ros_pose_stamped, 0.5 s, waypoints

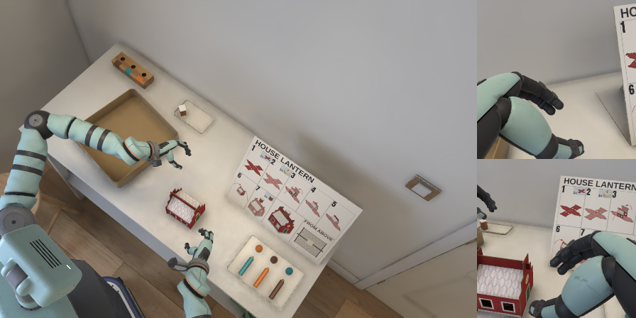R 526 -58 191, -4 67 -74, 98 16 9, 46, tips 13 10 104, 18 68 105, 3 69 105. L 636 197 187, 33 -54 -78, -87 -49 -2, 44, tips 13 -12 105, 18 -66 105, 4 -70 105. Base. Camera 369 -371 1549, 28 31 -91, 83 -55 7
right_pose: {position: {x: 0.5256, y: -0.0577, z: 0.1909}, orientation: {x: -0.592, y: -0.720, z: -0.265, w: 0.245}}
right_gripper: {position: 0.0456}
right_thumb: {thumb_x: 0.0125, thumb_y: 0.0102, thumb_z: 0.1042}
right_index: {index_x: 0.0179, index_y: 0.0684, index_z: 0.1053}
right_middle: {middle_x: 0.0032, middle_y: 0.0685, middle_z: 0.1052}
left_pose: {position: {x: 0.6363, y: 0.1967, z: 0.1866}, orientation: {x: 0.812, y: -0.477, z: 0.295, w: 0.159}}
left_gripper: {position: 0.0437}
left_thumb: {thumb_x: 0.0130, thumb_y: -0.0116, thumb_z: 0.1048}
left_index: {index_x: 0.0175, index_y: -0.0662, index_z: 0.1053}
left_middle: {middle_x: 0.0036, middle_y: -0.0695, middle_z: 0.1053}
base: {forward: 0.0000, left: 0.0000, turn_left: 0.000}

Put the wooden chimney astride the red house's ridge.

right_pose: {position: {x: 0.5257, y: -0.0578, z: 0.1914}, orientation: {x: -0.592, y: -0.720, z: -0.265, w: 0.245}}
right_gripper: {position: 0.0457}
right_thumb: {thumb_x: 0.0126, thumb_y: 0.0095, thumb_z: 0.1042}
right_index: {index_x: 0.0179, index_y: 0.0686, index_z: 0.1053}
right_middle: {middle_x: 0.0033, middle_y: 0.0692, middle_z: 0.1052}
left_pose: {position: {x: 0.7247, y: 0.2769, z: 0.1605}, orientation: {x: 0.899, y: -0.316, z: 0.287, w: 0.100}}
left_gripper: {position: 0.0457}
left_thumb: {thumb_x: 0.0131, thumb_y: -0.0102, thumb_z: 0.1048}
left_index: {index_x: 0.0175, index_y: -0.0689, index_z: 0.1053}
left_middle: {middle_x: 0.0036, middle_y: -0.0680, middle_z: 0.1048}
base: {forward: -0.0001, left: 0.0001, turn_left: 0.000}
